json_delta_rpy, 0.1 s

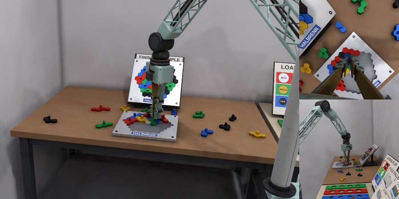R 557 611 47, 0 0 -100, -83 -56 0, 11. Base. Camera -824 518 609, 94 9 -34, 11 -99 5

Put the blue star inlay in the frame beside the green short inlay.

{"arm": {"position": {"x": -0.2, "y": 0.1, "z": -0.4}, "grip": 0.12}}
